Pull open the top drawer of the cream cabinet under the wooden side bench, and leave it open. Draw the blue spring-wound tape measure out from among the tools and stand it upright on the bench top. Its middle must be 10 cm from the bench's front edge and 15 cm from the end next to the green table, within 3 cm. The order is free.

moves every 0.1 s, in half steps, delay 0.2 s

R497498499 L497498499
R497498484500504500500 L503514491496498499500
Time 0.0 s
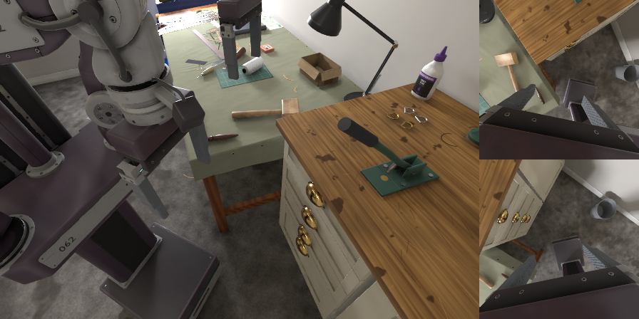C547 R471581311500600500452500412110e409524305 L500573395500600500452500412110e437516386

R500498460500510500500 L511538477489492497500
R500500435500518500500 L522564463480486498500
R499500414500524500500 L531582454476482497500
R496498404500526500500 L536592448475478495500
R491498402500526500500 L536596448475472494500
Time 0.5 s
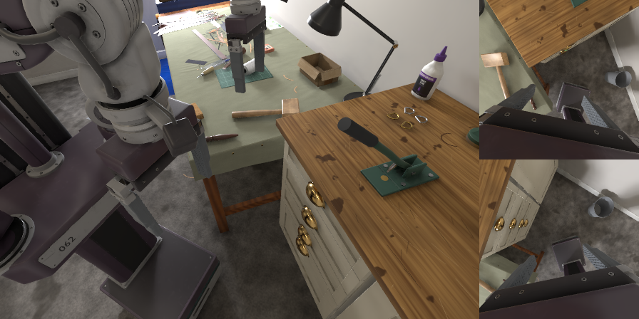C547 R471581299500600500442500419110e409524300 L504586389501599488459489409110e440517387

R485498402499526498500 L536594448476468491500
R479498404497526499500 L536594450480466490500
R475498405498526501500 L536594450485466486500
R473500406498528501500 L537594452491464484500
R473500416498524501500 L538594454498466480500
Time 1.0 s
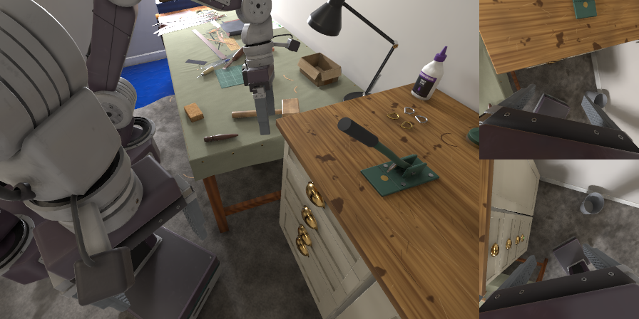C547 R468581274500600501424501435110e407524290 L514612375513595471484474405110e448520387

R475498437498518501500 L538594454503466478500
R482498464498510501500 L534594457509468476500
R491498486 L535594459515470476500
L536594463522474476500
R498500501500500500500 L540592462525478475500
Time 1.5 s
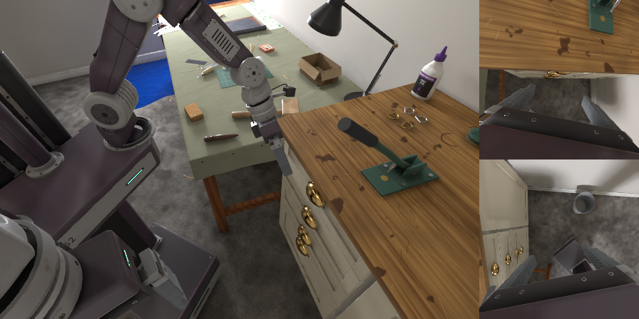C547 R463581260500600501416500446110e405524284 L524638364537591483508478403110e458527379

L546588462527480474500
L553584462527482472500
L551572471523484474500
L548552484517486475500
L532528496511490484500
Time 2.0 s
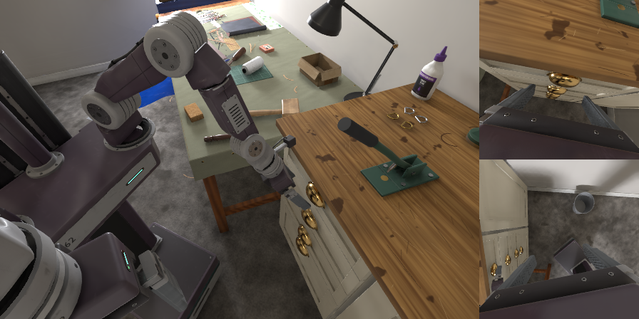C547 R463581259500600501416500446110e405524284 L537661355556582511523497403110e471549359

L513510500505496490500
hold
L499496498
hold
hold
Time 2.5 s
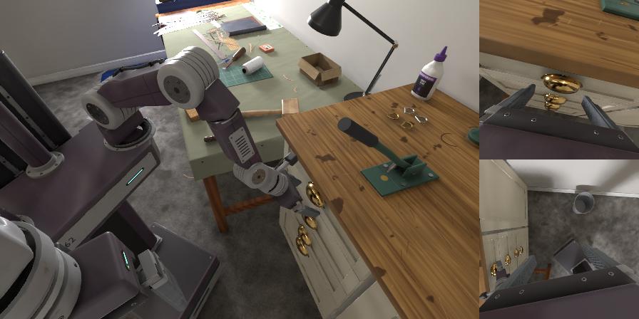C547 R463581260500600501416500446110e405524284 L541665355562576518528500404110e473556354

hold
hold
R496498501
R494496502 L496496501
hold
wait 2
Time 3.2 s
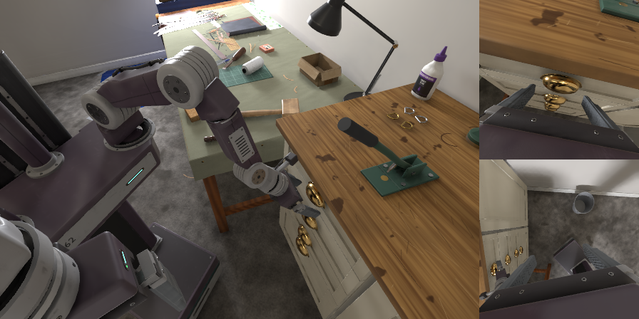C547 R463581260500600501416500446110e405524284 L541665355562576518528500404110e473556355

L508502504
L515504508
L518502509
L515500508
L510498505
L507498502
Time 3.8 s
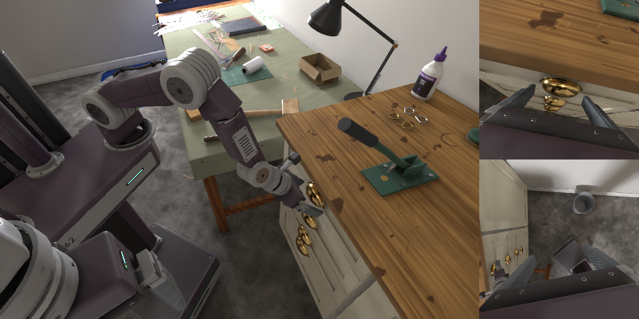C547 R463581260500600501416500446110e405524284 L544666356562576518528500404110e474557356

L503498501
hold
hold
L498498501500500500460
L498498501500500500460
L498498501500500500460
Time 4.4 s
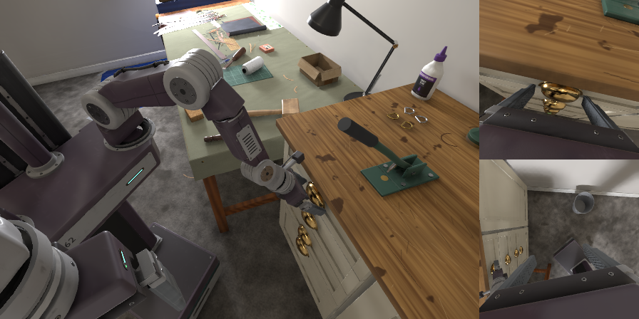C547 R463581260500600501416500446110e405524284 L545666356562576518528500404110e474558356

L498498501500500500460
L499498503500500500490
L499498503500500500490
L499498503500500500490
hold
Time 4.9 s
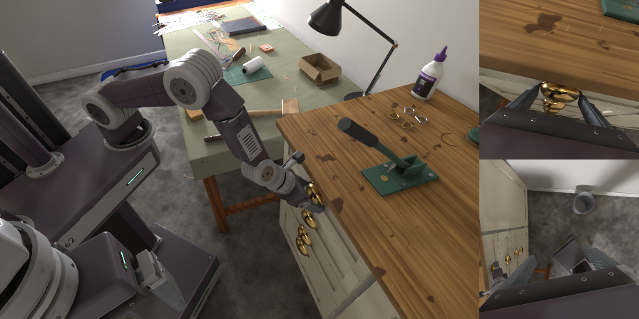C547 R463581260500600501416500446110e405524284 L546666356562577517527500404092e474558356

hold
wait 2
L489498499
L480498496
L463498491
R494498500 L445498486
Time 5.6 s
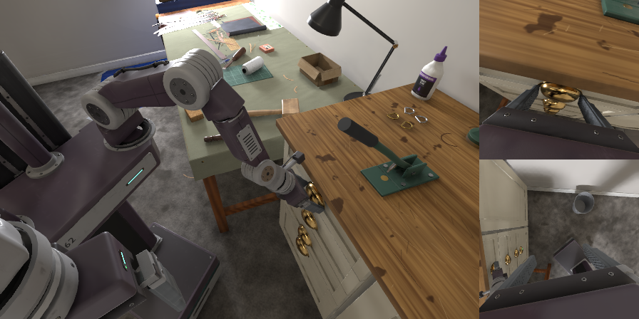C547 R463581260500600501416500446110e405524284 L545666356562576518528500404092e474557356

L418498481
L403498475499500504500
R494498500 L399498474500500506500
L396498473498500507500
L392500472498500507500
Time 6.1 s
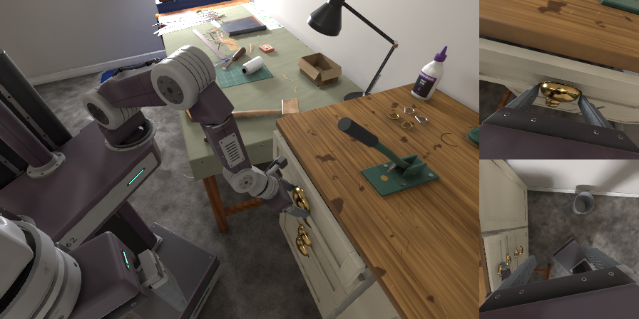C547 R462581259500600501416500446110e405524284 L529666351562577518528500404092e468552349

L394500472498500507500
R494498500 L395500474498500507500
L392500472498500507500
L392500472498500507500
L393500474499500509500
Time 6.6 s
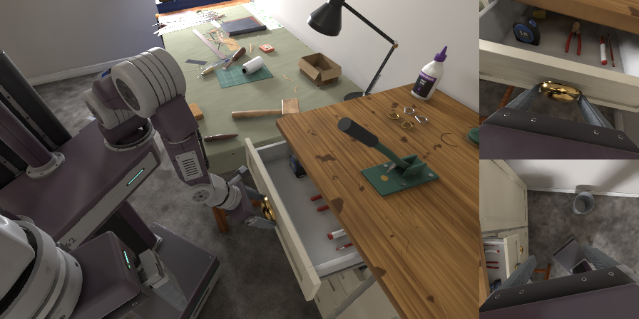C547 R463581260499600501416500446110e405524284 L503666344559579517528500404092e455548336

L395500474499500509500
L395500474499502509500
L393500474499500509500
L395500474
L400500478498502507500
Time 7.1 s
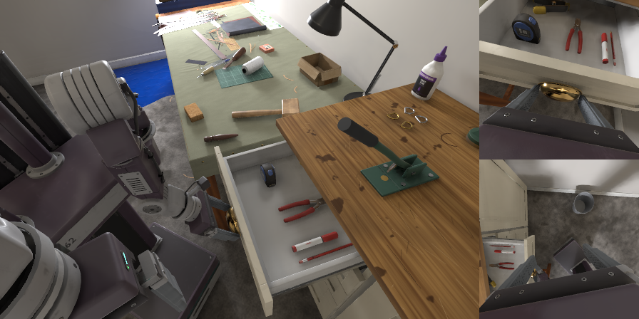C547 R463581259499600501416500446110e405524284 L476665336555582516528500404092e435546326

L412500481498502507500
L430500485498500507500
L451500491
L472500499499500504500
hold
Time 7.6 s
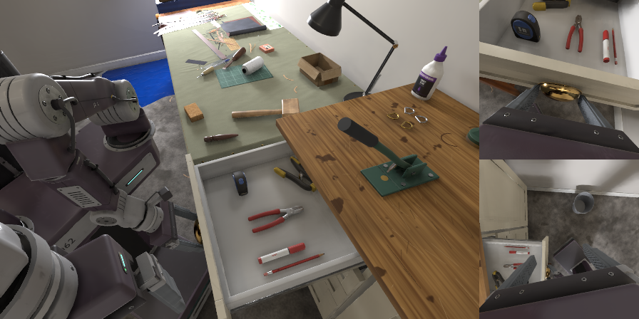C547 R462581259500600501416500446110e405524284 L455665330553584515528500404092e417545322

hold
L499498503500500500500
hold
hold
hold
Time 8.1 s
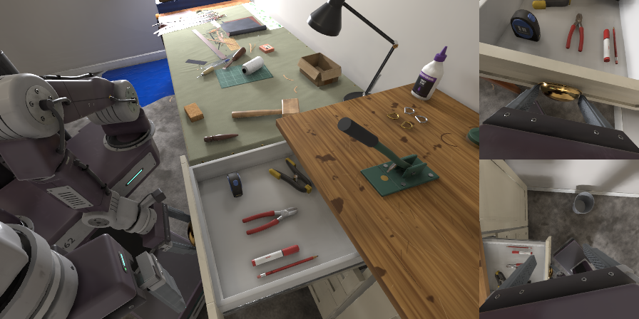C547 R463581259500600501416500446110e405524284 L453665329552584515528500404092e417544322

L499500503500500500518
hold
hold
L501498502
L499496503
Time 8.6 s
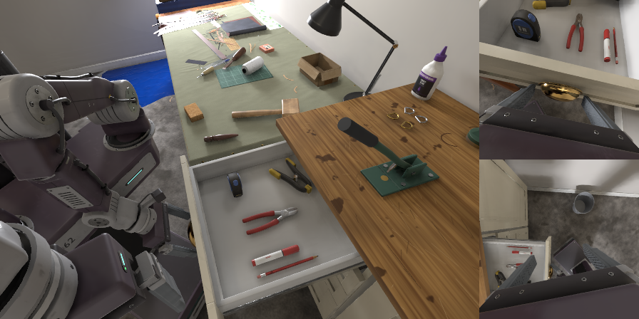C547 R463581259500600501416500446110e405524284 L453665329552584515528500404110e417545322

L485482501494494506500
L470462499483484514500
L467442490475478514500
L474432477473478513500
L491428471470476510500
